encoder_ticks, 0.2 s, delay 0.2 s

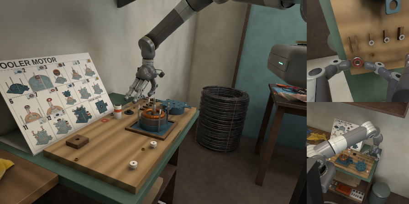R joints 44 72 25 67 -48 56 -97, 649 -333 39, 0 0 -100, 34 94 0, 33, tips 0 -29 158, 30 124 157, 0 27 161, -30 123 159. Torso joints 884. Camera 305 635 379, 28 -90 -34, -95 -32 6
2544,2869,2337,2808,1500,2689,946,33,0,-29,158,30,124,157,0,27,161,-30,123,159,884

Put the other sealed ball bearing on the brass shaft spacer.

2543,2874,2335,2805,1500,2683,948,31,0,-27,158,30,124,157,0,24,160,-30,125,157,884
